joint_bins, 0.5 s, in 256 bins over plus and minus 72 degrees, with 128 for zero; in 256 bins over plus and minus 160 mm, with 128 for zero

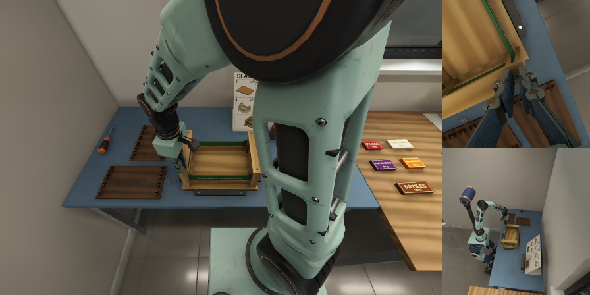R joints -41 16 4 120 -2 44 148, 311 279 165, 0 0 -100, -98 20 0, 9. Torso joints 368. Base. Head 0 53. Camera -6 135 689, 61 0 -79, 0 -100 0

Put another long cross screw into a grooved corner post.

123 128 122 128 130 128 161 1 128 128 128 128 128 128
